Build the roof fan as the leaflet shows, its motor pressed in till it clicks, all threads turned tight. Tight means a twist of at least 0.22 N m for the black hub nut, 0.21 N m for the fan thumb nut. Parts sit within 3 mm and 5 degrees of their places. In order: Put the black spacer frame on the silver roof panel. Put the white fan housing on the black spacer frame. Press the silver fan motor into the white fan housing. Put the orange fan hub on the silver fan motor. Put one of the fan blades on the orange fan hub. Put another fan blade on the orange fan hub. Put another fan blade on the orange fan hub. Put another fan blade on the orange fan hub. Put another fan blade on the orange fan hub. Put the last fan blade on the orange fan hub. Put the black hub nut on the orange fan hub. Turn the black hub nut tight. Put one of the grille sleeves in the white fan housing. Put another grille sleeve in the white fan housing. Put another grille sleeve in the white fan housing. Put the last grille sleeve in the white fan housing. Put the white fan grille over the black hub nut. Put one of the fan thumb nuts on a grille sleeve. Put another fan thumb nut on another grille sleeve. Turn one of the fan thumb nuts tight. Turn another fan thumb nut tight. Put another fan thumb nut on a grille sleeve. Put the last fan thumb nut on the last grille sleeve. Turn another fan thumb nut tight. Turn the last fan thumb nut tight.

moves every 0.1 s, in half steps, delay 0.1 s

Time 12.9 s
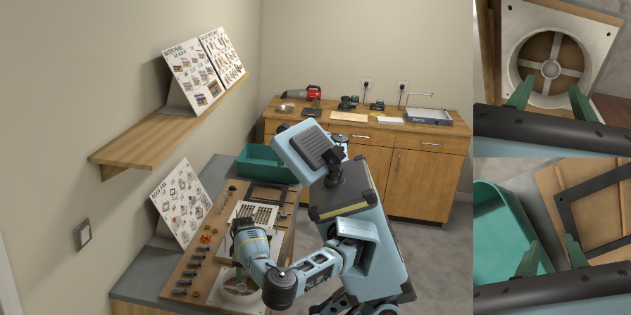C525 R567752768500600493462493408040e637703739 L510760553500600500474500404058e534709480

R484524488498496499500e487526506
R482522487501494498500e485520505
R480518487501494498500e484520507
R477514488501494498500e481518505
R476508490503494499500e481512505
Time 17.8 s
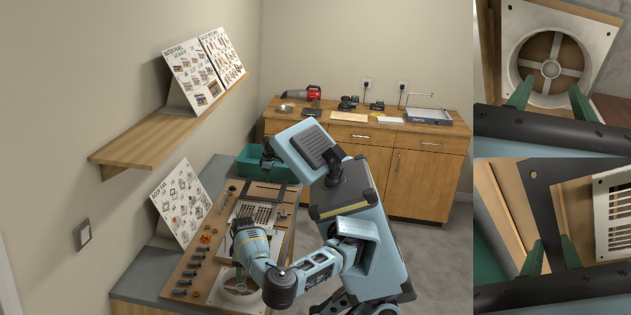C525 R546753729503600504476505403029e619713742 L509760553500600500474500404058e534709480

R475460388e430500495
R474468386497500501500
R475482384
R476490382
R474498381497500501500e414492476
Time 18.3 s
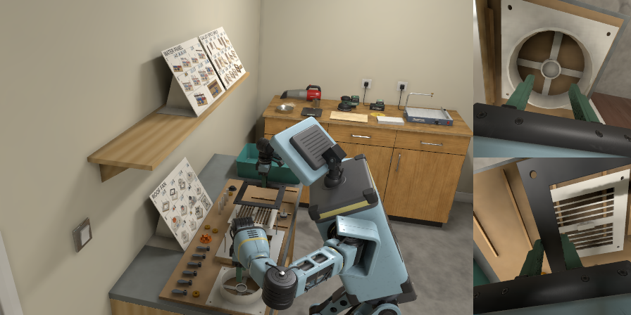C525 R540745699503600504475504403029e600715740 L509760553500600500474500403058e534709480

R473498383496500502500e421474473
R475498384e417472463
R476498382e413468454
R474502381e411472446
R474500386e414480438
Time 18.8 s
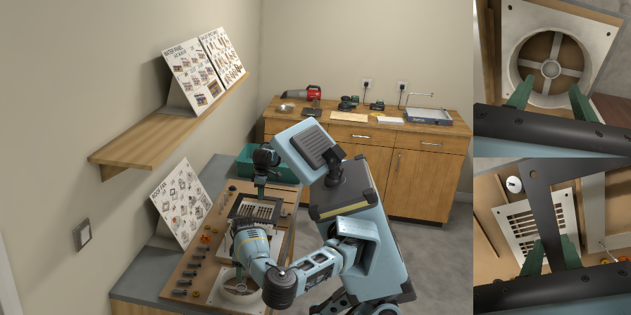C525 R533745668502600503475503403029e576709730 L509760553500600500474500404058e534709480

R477500392
R480500403498500503500
R485502425
R490504452
R493504477
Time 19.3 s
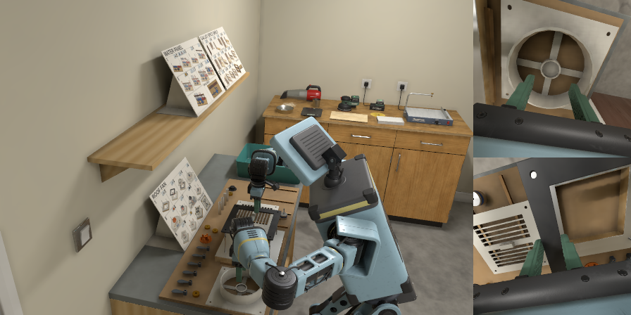C525 R528745643500600502475502403029e556706713 L509760553500600500474500403058e534709480

hold
hold
hold
R503502502496500502500
R506506506
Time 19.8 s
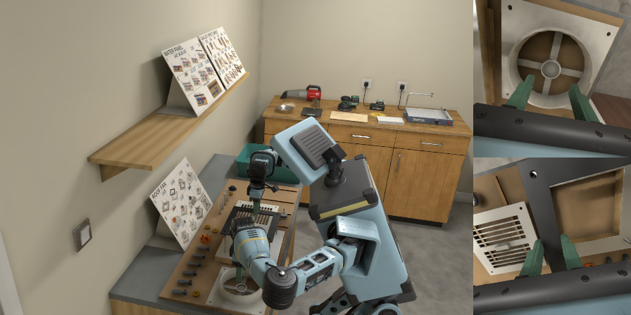C525 R527746641500600502475502403029e554706710 L509760553500600500474500404058e534709480

R504504505496500502500
hold
hold
hold
hold
hold
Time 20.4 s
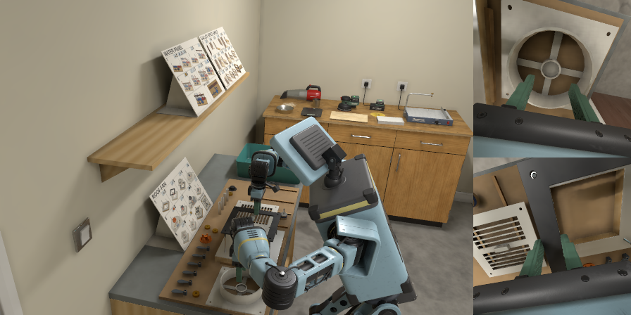C525 R528747642499600500475500403029e555707712 L509760553500600500474500403058e534709480

R500504500
R500508500
R500510500
R500508500
R500508500
R500508500
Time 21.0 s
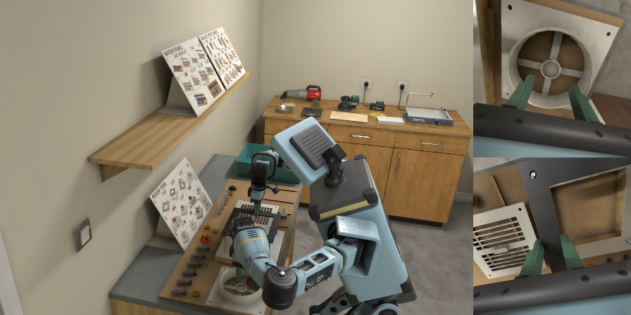C525 R528749642499600500475500403029e555708712 L509760553500600500474500404058e534709480

hold
hold
R500500500500500500500
hold
R500502500
R500516500
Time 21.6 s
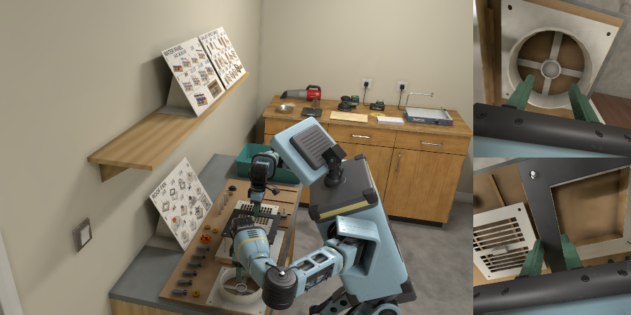C525 R528750642499600500475500403029e555709713 L509760553500600500474500404058e534709480

R500534500
R500548500
R501556503
R501558503
R501556503e503522502
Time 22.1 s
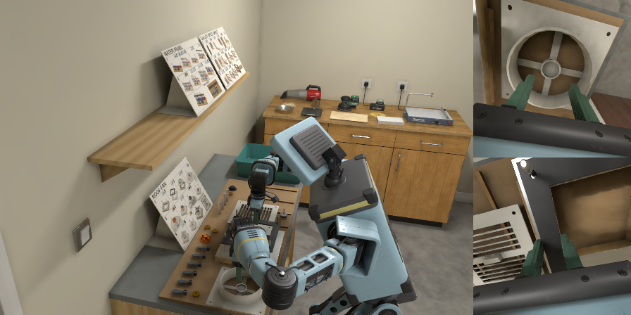C525 R528761642499600500475499403029e556715713 L509760553500600500474500404058e534709480

R501542503
R501528503
R501520503
R500518504
R500514504
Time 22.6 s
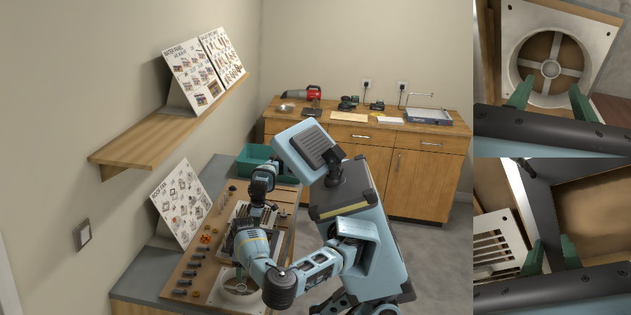C525 R528771642499600500475499403029e556719714 L509760553500600500474500404058e534709480

R500514504503500499511
R501510503
hold
hold
R500510507500500500500
hold
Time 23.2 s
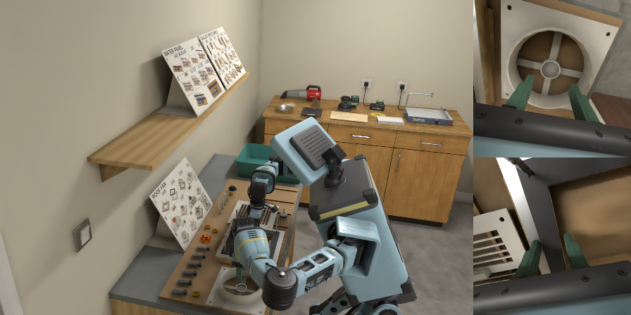C525 R528772641499600500475500403039e556720713 L510760552500600500474500403058e534709480

hold
R500488507 L501520503
R501464505 L502544504
R502426501 L502560504
R502398501 L503564502
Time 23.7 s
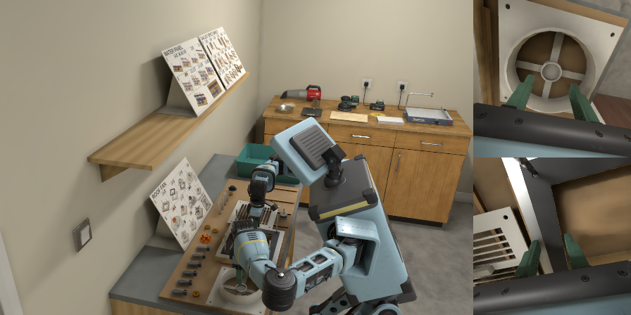C525 R528768642499600500475500403040e556719714 L510765553500600500474500403058e534711480

R509390520500496500500e512440512 L502556501499498502500
R519400545498490499500e532448532 L502544501499500502460
R534432579498486499500e562470556 L502524501500500500460
R545470603501482498500e586492574 L502508501500500500460
R549490612500478500500 L499500502500500500460
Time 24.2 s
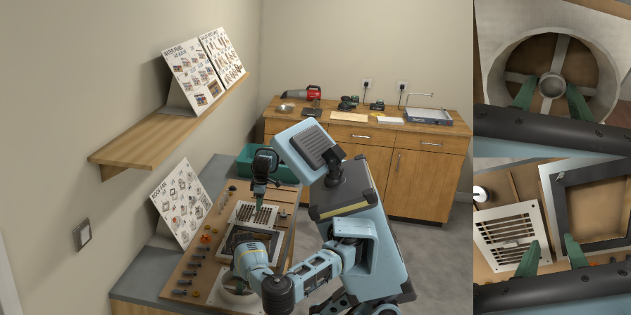C525 R532744652499600500481500402040e563707720 L510777553500600500474500403045e533717481

R549496615500478500500 L500500500500500500490
R548496616501478498500 L500500500500500500490
R547498615501478498500 L500500500500500500490
R546498608501480498500
R543498599500482500500
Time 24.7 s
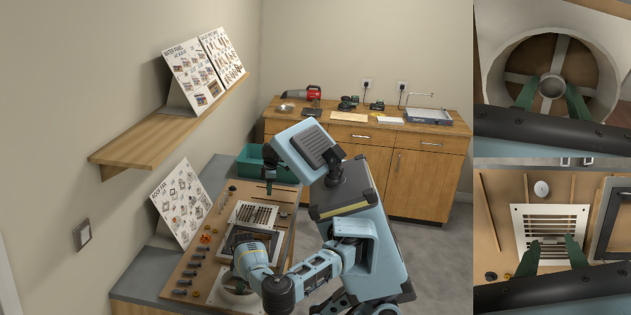C525 R545742682499600500502500400040e594709738 L510777553500600500474500403045e533717481

R533498576500486500500
R521498553502490501500
R509500524
R502500508
R500500500501500498500
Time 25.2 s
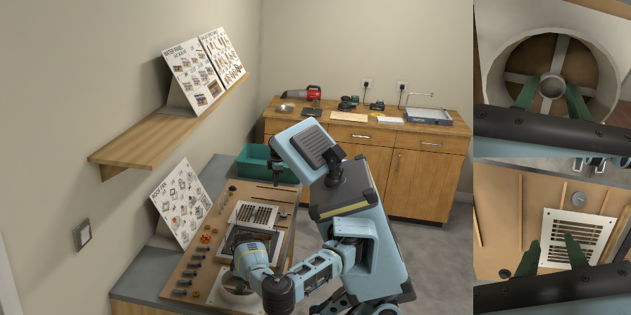C525 R552742700499600500513500401040e613710742 L510777553500600500474500403045e533717481

hold
L500496500
L500478500
L499454502
L499424502e500462500
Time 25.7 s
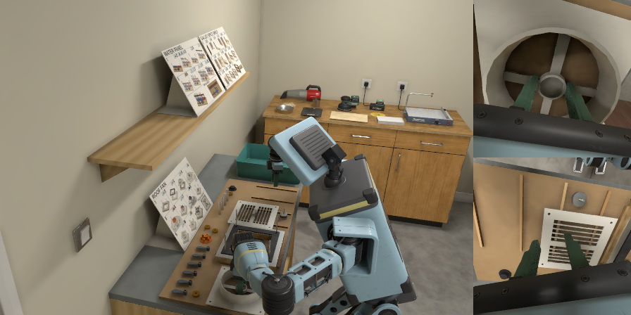C525 R552742700500600500513500401040e613710742 L510776553500600500474500403045e533716481

L500400500e501454498
L501384503e499448506
L503384511e493448515
L506396544
L514426577
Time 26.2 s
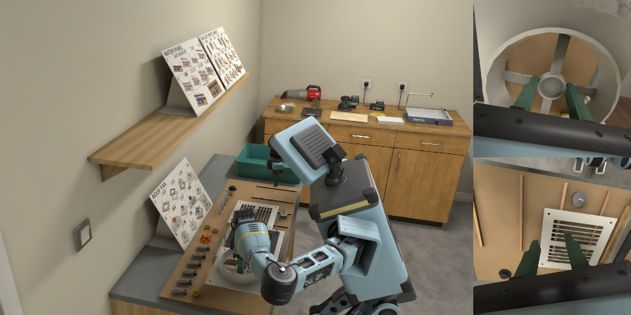C525 R552741700500600500513500401040e613709742 L510750554500600500474500403045e533704482

L517460602500500500500
R499500502 L520486617e450474601
L522500621e456480607
L522500621e463486611
L522500621e472488614
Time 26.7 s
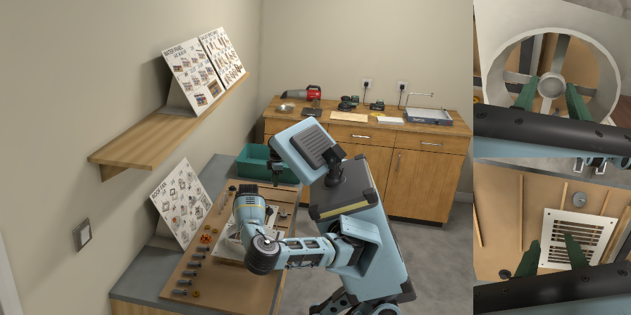C525 R552742700500600500513500401040e613710742 L515740580500600499474499403045e521696506

L523502620e481488615
L522502614e489492610
L519502603e498494599
L514506577
L507506549
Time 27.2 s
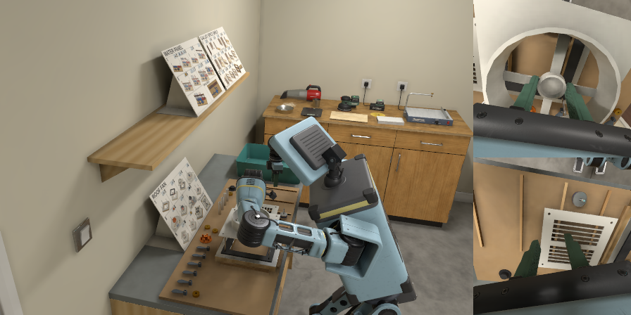C525 R552742700500600500513500401040e613710742 L521741611500600499474499403045e516694536

L503506523
hold
hold
hold
hold
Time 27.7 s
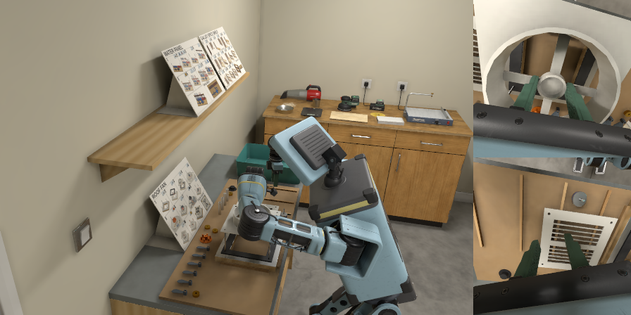C525 R552742700500600500513500401040e613710742 L522742618500600499474499403045e517694542

hold
L500500500
L503504499
L503508499
L503508499
L503508499
L503508499
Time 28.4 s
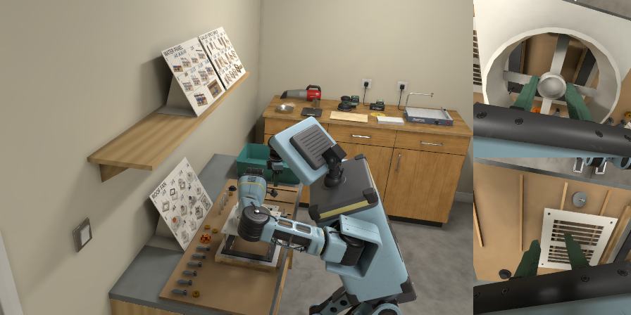C525 R552742700500600500513500401040e613710742 L522744618500600499474499403045e516695542

L502510501
L500508500
L500508500
L500508500
L500506500
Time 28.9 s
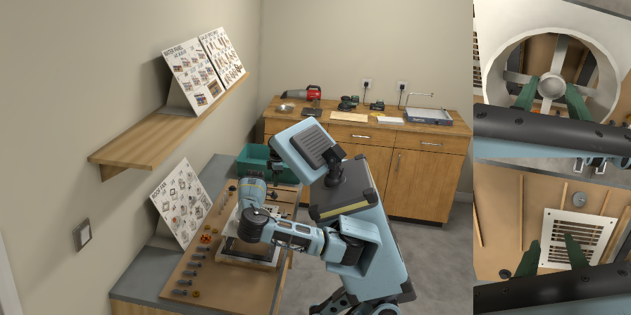C525 R552742700500600500513500401040e613710742 L522746618500600499474499403045e516696542

L500502500
hold
hold
L501520498
L501542498
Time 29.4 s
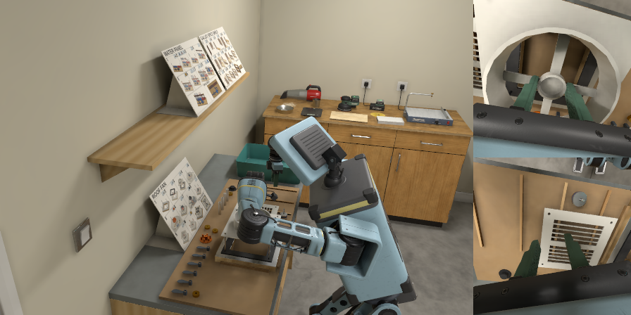C525 R552742700500600500513500401040e613710742 L522748618500600499474499403045e516697542

L500560500
L502562501e496528502
L503556499e497522501
L501542498
L500530500500500500500
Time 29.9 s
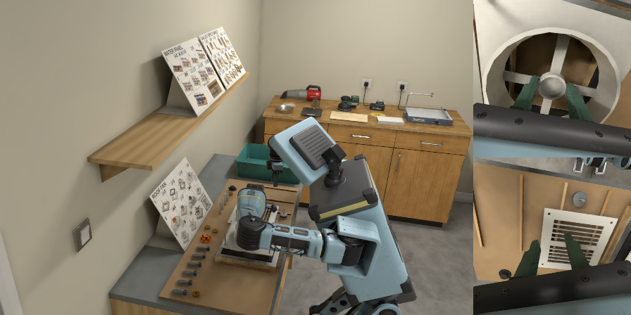C525 R552742700500600500513500401040e613710742 L522763618500600499474499403045e515704542

L500522500
L502518501
L502518501500500500513
hold
hold
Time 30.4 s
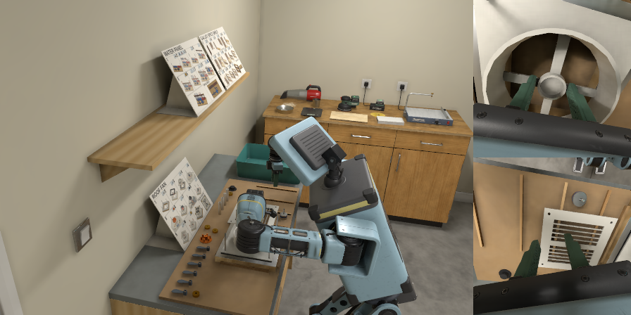C525 R552742700500600500513500401040e613710742 L523769618500600499474499403057e515708542

hold
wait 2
R502500497500516500512 L500480500
R504500493500536500500 L500456500
R507500488499558497500 L498424499
R509500485499574497500 L499404495
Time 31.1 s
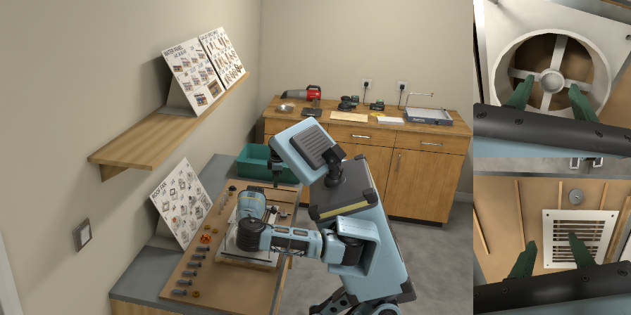C525 R553742699500600500495500400052e613710742 L523762618500600499474499403058e515706542

R510500483499582497500 L493396473e507442474
R509500485498580499500 L490408444e506446445
R508500486500562500500 L484442411
R506500490501542498500 L479476389
R501498494501522498500 L476494378
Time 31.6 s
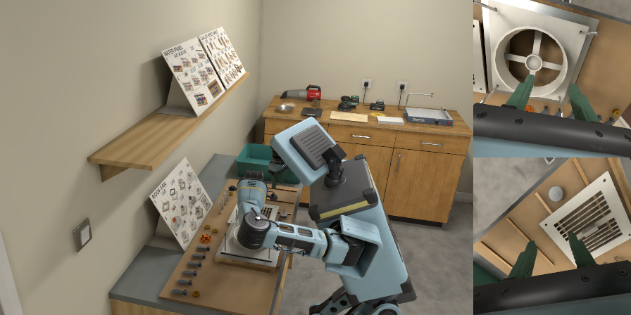C525 R556742695500600500435500424052e612710742 L520741603500600499474499403058e516694531

L475500377
L476500378e533510382
L477500376e542510385
L477500376e550514392
Re503494502 L476500378e553518399
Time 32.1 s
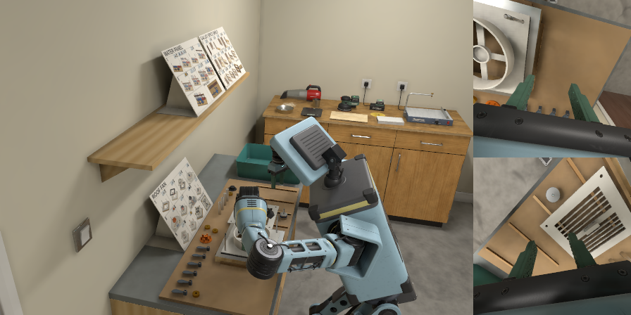C525 R556742695501600500430501428052e612710742 L514741570500600500474500404058e524697499

L477498385e557514411
L480500394
L486500419
L491500445
L494500475
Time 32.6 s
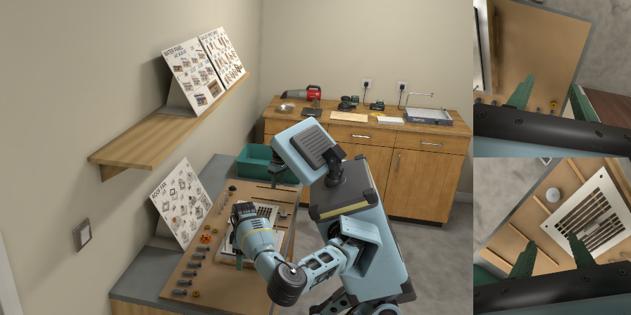C525 R556742695501600500430501428052e612709742 L509740544500600500474500404058e538702476

hold
L500500500
hold
B500501500
B500505496
B501512490
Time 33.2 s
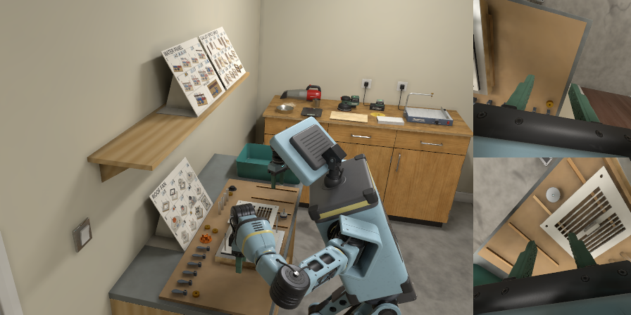C525 R556742695501600500430501428052e612709741 L509740542500600500474500404058e540702474

B503519482
B504526476
B505530473
B505532472
R500500500 B505530472
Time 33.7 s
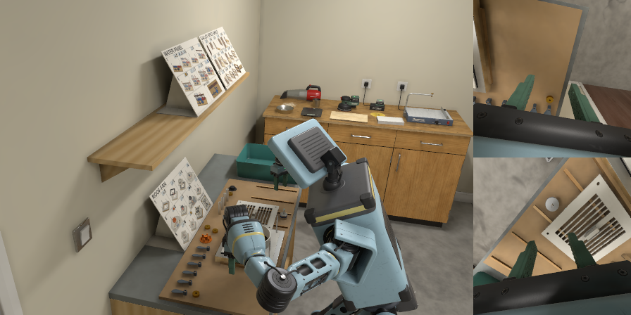C525 R559742689501600500426501433052e619709731 L502740539500600500467499406058e529702470

B504527475
B503522480
B502515486
B501507493
hold
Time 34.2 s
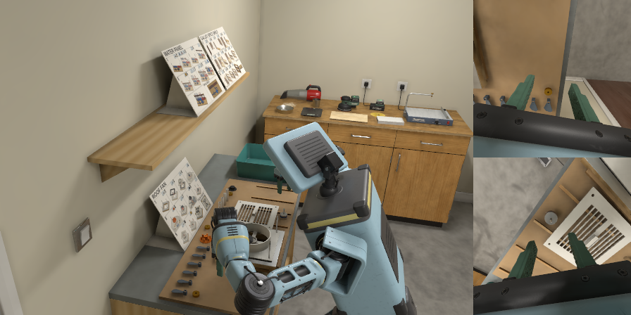C525 R563741681501600501420501440052e626709719 L493741537500600500459500409058e514702466

hold
hold
hold
hold
hold
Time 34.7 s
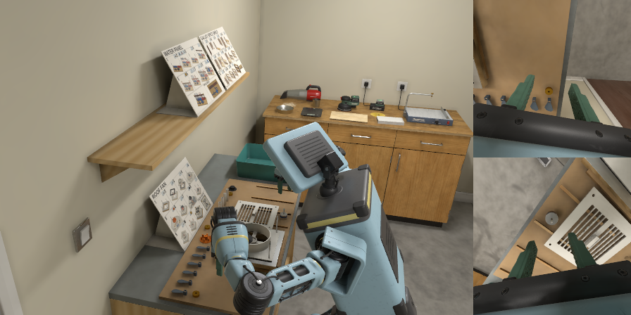C525 R563742681501600500420501440052e626709718 L493740537500600500459500409058e514702466

hold
R502518501
R503538499
R503562499
R504578500
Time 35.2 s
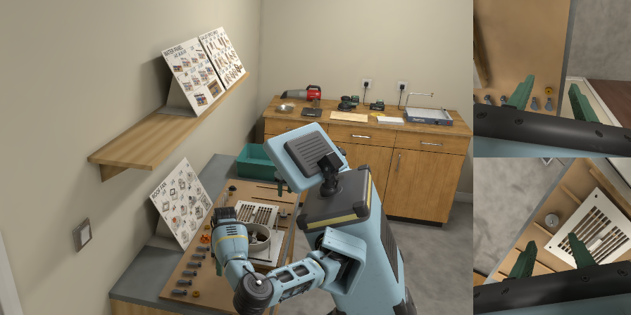C525 R563747681501600500420501440052e627710718 L493740537500600500459500409058e514702466

R504580500499502502500
R504570500501502503500
R503558499
R500552500
R500550500
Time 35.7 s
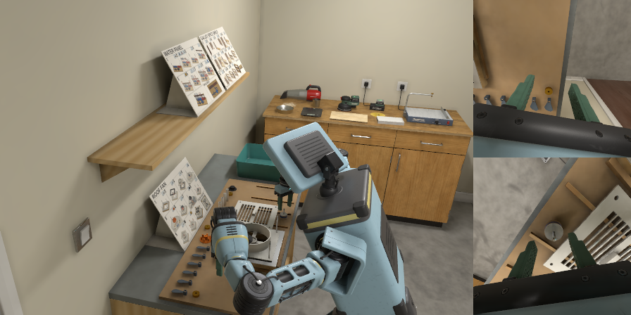C525 R564766681500600500420500440052e632714718 L493740537500600500459500409058e514702466

R502548501
R502542501
R499536502
R499520502
R500506500
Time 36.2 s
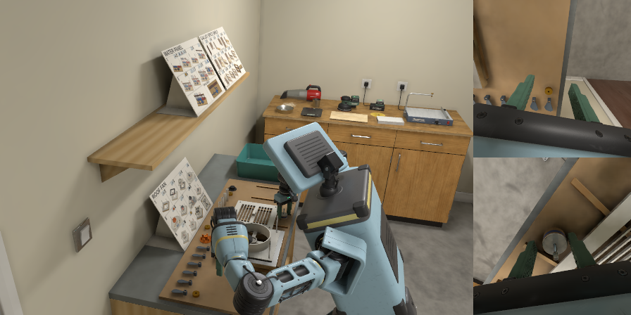C525 R564777681500600500420500440052e632716718 L493740537500600500459500409058e514702466

hold
R500504500500500500460
R500504500500500500460
R500504500500500500460
R497502498497500501460
hold
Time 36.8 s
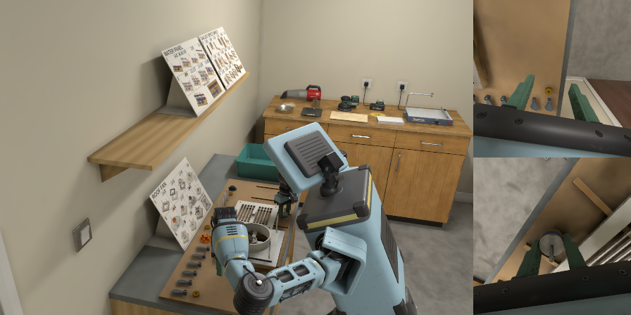C525 R565777681500600501420501440036e632716718 L493740537499600500459499409058e514702466

R498502499499500502500
hold
hold
hold
hold
R499480497
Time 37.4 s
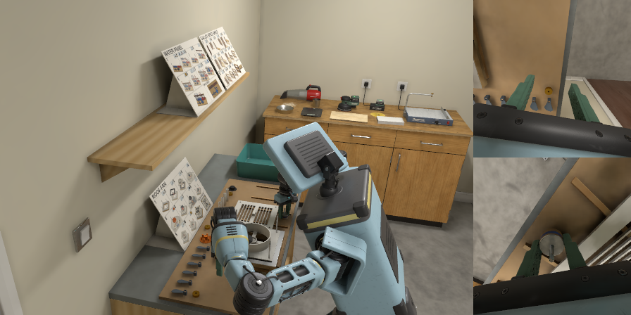C525 R565777681500600500420500440036e632716718 L493740537500600500459500409058e514702466

R496456495
R485428482
R475410461
R459410440e410484506
R446420423498500499500e381482500
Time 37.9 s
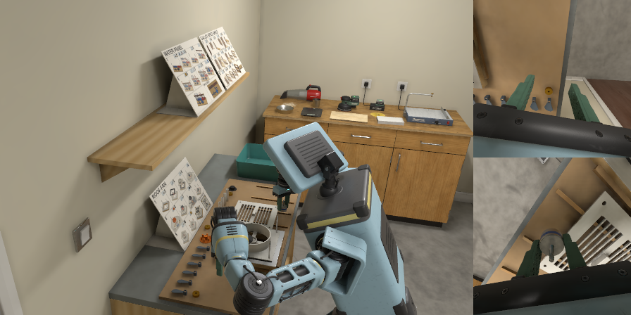C525 R561761675499600500420500440036e626715718 L493740537499600500459499409058e514702466

R440426414e368478490
R441432412e367472475
R439438409500498500500e368470463
R436456405e369474450
R431474402e377478441
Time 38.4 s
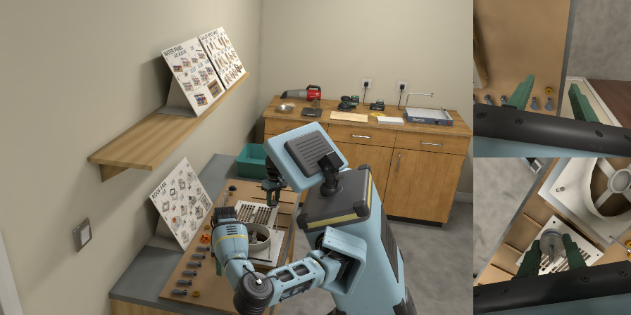C525 R545743652500600500420500440036e592708714 L493740537500600500459499409058e514702466

R429488398e384480429
R429498398e394488424
R430506401e409490423
R441526420
R458548442
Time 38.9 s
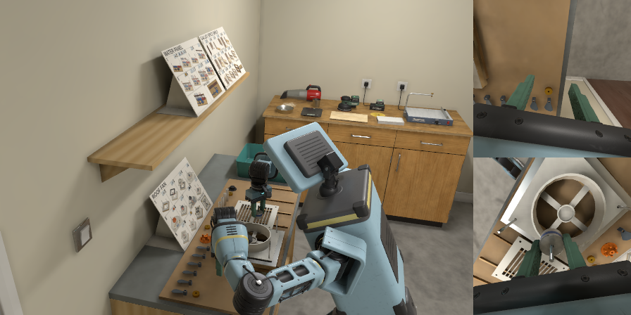C525 R526742625500600500420500440036e562703695 L493740537500600500459499409058e514702466

R477568469
R491578492
R499570502500500500500
R501552503
R500526500
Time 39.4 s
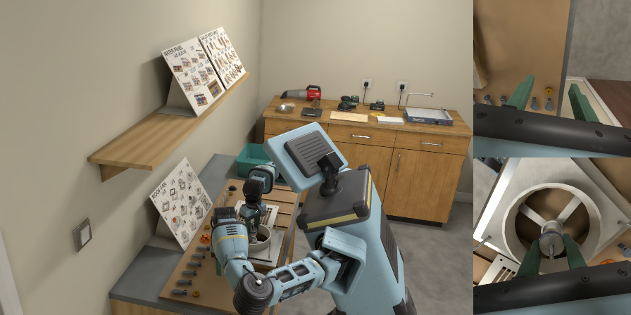C525 R522759619500600500420500440036e555712688 L493740537500600500459499409058e514702466

hold
hold
hold
R499502502
R499506502
R500510500
